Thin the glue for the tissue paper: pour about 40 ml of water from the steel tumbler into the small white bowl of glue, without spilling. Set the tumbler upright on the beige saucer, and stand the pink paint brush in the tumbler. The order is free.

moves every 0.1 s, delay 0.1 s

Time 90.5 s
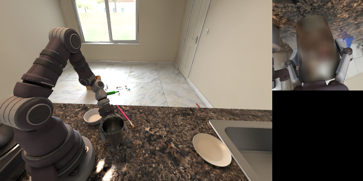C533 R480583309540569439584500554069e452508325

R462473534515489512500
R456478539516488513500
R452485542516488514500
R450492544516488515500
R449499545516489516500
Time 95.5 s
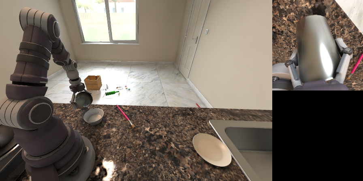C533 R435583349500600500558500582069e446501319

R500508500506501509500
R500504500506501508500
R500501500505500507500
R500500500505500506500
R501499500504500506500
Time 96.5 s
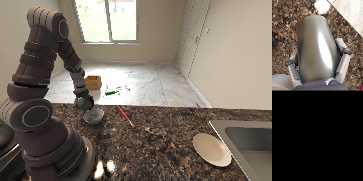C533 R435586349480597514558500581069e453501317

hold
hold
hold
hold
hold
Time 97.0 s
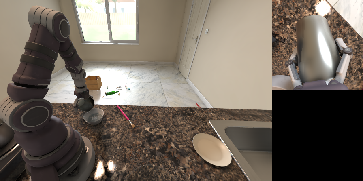C533 R435586349478596516558500581069e454501316

hold
hold
R500500500499500499500
R500500500498500498500
R500499500496500495500
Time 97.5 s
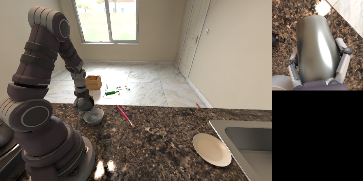C533 R435586349479596515558500581068e454501316

R500498500494500492500
R500495500492500488500
R501490499490499485500
R507485498489498483500
R514481495488497482500
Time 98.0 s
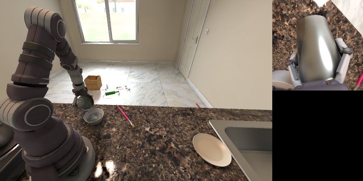C533 R435585349491599507558500582068e450501318

R525478491488496482500
R535478488489495483500
R547481484490492484500
R557485480491491485500
R564488477492490486500
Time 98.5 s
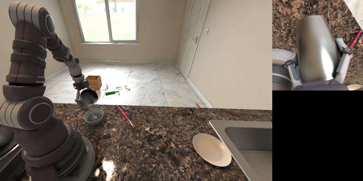C533 R445577346515599492552499585068e446499315

R568491476493489487500
R570494476493489487500
R571496475494489487500
R571497475494490487500
R571498475495490487500
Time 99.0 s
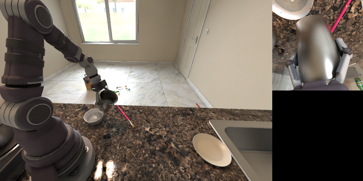C533 R472573337534593486539500592068e448497311

R570499475495490487500
R570500475496490487500
R570500475496490487500
R571501475497490487500
R571502475497490487500
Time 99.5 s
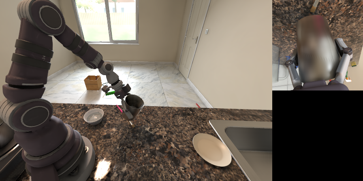C533 R500573327551585486527500596068e455498311

R571503474497490487500
R571504474497490487500
R570505475498489487500
R570506475499489487500
R569507475499488488500
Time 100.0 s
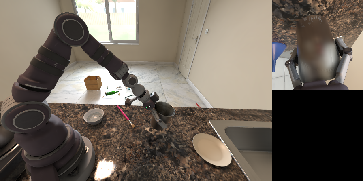C533 R528575318566575491513500599068e467504312

R568508475500488490500
R566510476500488492500
R561511478500489494500
R554512480500490496500
R544512484500491498500
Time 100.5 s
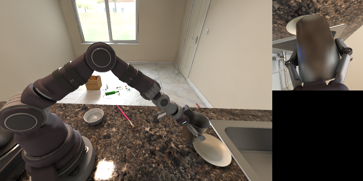C533 R555578309575566502498500600068e482518306

R535512487500493499500
R524510490
R516507493
R509504496
hold
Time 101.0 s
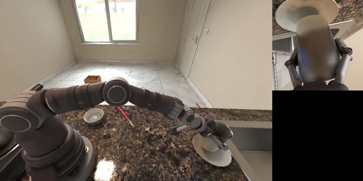C533 R569583304576565508489500599068e490533298

hold
hold
hold
hold
R500502499
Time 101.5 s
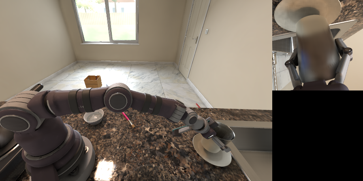C533 R570583304576564508489500599068e490535297

R500505499
R500508498
R501511498
R501512498
R501512498
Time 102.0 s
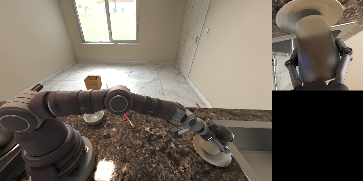C533 R570586303576564508489500599068e490537297

R500510499
R500507500500500500523
hold
hold
hold
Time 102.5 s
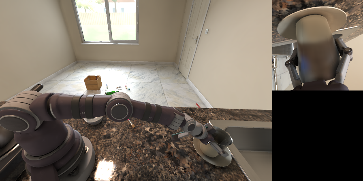C533 R570589303576564508489500599070e490541296

hold
hold
hold
hold
hold
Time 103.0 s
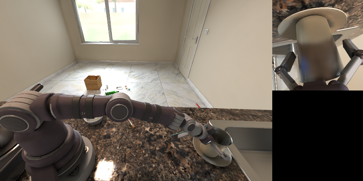C533 R570589303576564508489500599092e490541296

hold
R499497499
R496494499
R492487499
R486480499
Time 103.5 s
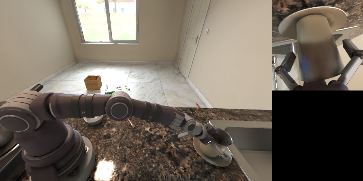C533 R570589303576564508489500599092e490540296

R480471499
R473466501500502501500
R465467507501505503500
R457472514502509505460
R450482523504513508460
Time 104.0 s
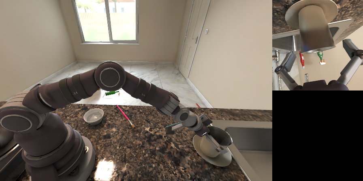C533 R560577304575565506492499600092e484517302

R445491530505516510460e466467525
R442498535505519512460
R441501538505521512460
R440503540505522513465
R440505540505522513500
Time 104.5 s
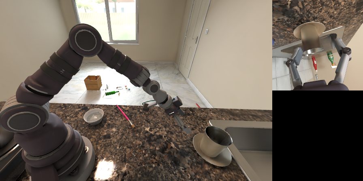C533 R541573315567574496513494599061e473508310

R440506540506522513500
R440507540506522513500
R440507541506523513500
R440508541505523513500
R440509541505523513500
